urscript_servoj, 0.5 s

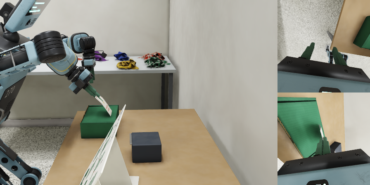R joints 142 14 -111 122 58 -82 25, 499 -23 168, 70 -1 -71, 71 0 70, 0. L joints 127 69 -88 124 94 -93 55, 432 316 163, 7 0 -100, -1 -100 0, 60. Torso joints 366. Base. Camera 680 -1402 582, 1 96 -28, 100 -1 -1
servoj([2.4850, 0.2459, -1.9312, 2.1289, 1.0059, -1.4232, 0.4289]) # right
rq_move(255) # right
servoj([2.2108, 1.1967, -1.5303, 2.1561, 1.6323, -1.6311, 0.9521]) # left
rq_move(117) # left
set_torso([0.366])
set_base([0.000, 0.000, 0.0000])

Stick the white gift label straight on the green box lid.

servoj([2.4101, 0.1955, -2.0030, 2.1762, 0.9006, -1.4573, 0.5589]) # right
servoj([2.2121, 1.1965, -1.5294, 2.1560, 1.6335, -1.6322, 0.9523]) # left
